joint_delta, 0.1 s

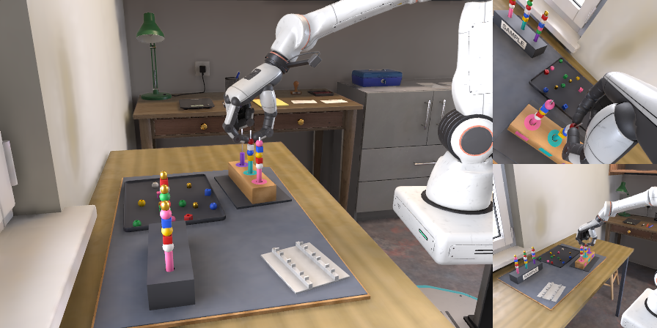R joints 11 -1 114 18 46 -63, 595 -14 133, 0 0 -100, 93 36 0, 1, tips 25 50 155, 26 82 157, 9 63 93, -15 60 83, -31 58 75. Torso joints 329. Base. Camera 623 981 427, -2 -94 -33, -100 2 0

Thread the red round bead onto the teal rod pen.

R501502500502498498499t500501500i500499500m500500500r500500499l500500500 B500500500
